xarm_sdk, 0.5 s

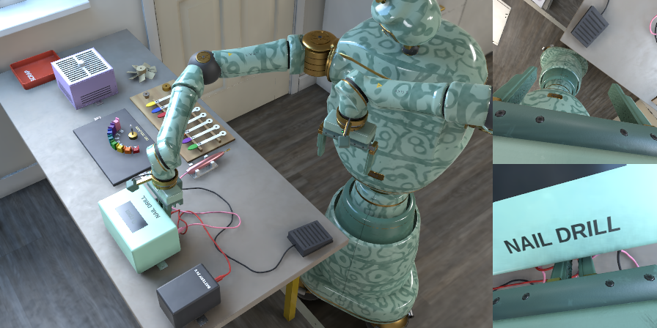R 574 -432 50, 10 -6 -99, -38 -92 1, 10. L 344 -36 267, 0 0 -100, 0 -100 0, 110. Base. Camera 1240 245 1188, -59 -37 -72, -52 85 0
right.set_servo_cartesian([574.0, -432.1, 50.1, 179.2, -6.3, -22.5])
right.set_gripper_position(79)
left.set_servo_cartesian([343.9, -35.5, 267.3, 180.0, -0.1, 0.1])
left.set_gripper_position(850)
base.move(0.0, 0.0, 0.0)

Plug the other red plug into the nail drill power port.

right.set_servo_cartesian([576.4, -433.5, 49.1, 179.2, -6.5, -22.5])
right.set_gripper_position(3)
left.set_servo_cartesian([346.3, -36.6, 266.5, 180.0, 0.1, 0.1])
base.move(0.1, 0.0, 0.0)
